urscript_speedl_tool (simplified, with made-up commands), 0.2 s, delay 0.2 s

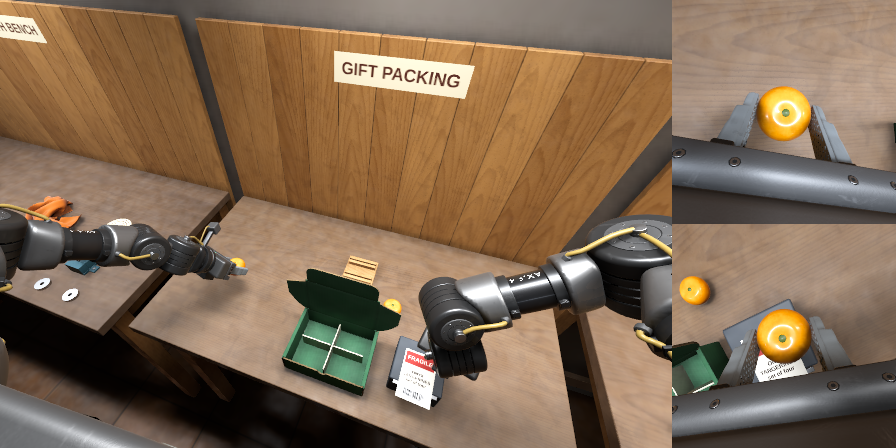R 239 665 266, 24 91 34, 82 0 -57, 54. L -290 705 531, 32 82 47, 82 0 -57, 54. Base. Head 15 45. Camera 820, 0 71 71, 100 0 0

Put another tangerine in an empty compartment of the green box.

right: speedl(in_tool([0.000, 0.000, 0.000, 0.00, 0.00, 0.00]), a=5)
right: rq_move(142)
left: speedl(in_tool([0.000, 0.000, 0.000, 0.00, 0.00, 0.00]), a=5)
left: rq_move(142)
set_base([-0.083, -0.003, 0.37])
set_head([0.00, 0.00])
